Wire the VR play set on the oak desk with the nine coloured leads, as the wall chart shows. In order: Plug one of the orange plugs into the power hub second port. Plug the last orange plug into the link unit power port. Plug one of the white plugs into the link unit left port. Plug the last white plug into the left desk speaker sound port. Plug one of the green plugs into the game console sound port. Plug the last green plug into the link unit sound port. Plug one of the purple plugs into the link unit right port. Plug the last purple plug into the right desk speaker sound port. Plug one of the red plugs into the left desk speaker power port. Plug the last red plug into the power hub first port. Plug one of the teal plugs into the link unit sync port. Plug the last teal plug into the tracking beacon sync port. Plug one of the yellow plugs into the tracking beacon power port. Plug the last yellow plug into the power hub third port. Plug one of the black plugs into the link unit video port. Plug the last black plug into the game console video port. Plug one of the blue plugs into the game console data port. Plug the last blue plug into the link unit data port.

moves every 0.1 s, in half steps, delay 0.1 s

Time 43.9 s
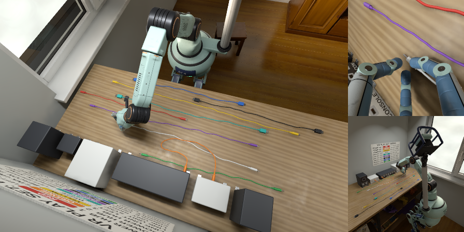C566 R420707339441577522573563474015t500485646i514508647m486508647e486616396

R541448492500490500500
R561458487500488500500
R570486484500488500500
R567514487500488500500
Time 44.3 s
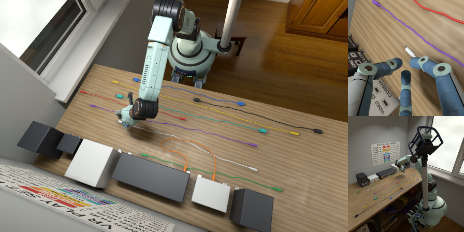C566 R432698337439577517575563480015t500485646i514508647m486508647e492610400

R543538492500492500500
R518544497499494498500
R504530499
hold
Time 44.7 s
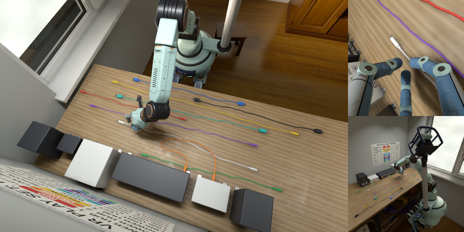C566 R438706335438578513576563484015t500485646i514508647m486508647e494611399

hold
hold
R487502504500504500500
R473502506500508500500
R464504506500510500500
